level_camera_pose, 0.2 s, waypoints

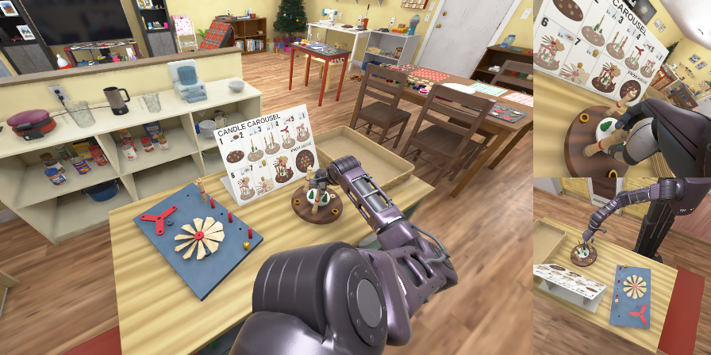R 183 544 532, 0 100 1, -7 -1 100, 24, tips 12 21 105, 20 57 105, 5 57 105, -8 34 55, -18 33 50. Base. Head -66 42. Camera 693, 0 67 74, 100 0 0
R546636383500600501493499600024t500500500i500500500m500500500r500500500l500500500 B500500500 E500500

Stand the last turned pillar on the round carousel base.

R546632383500600500493500600024i500501500
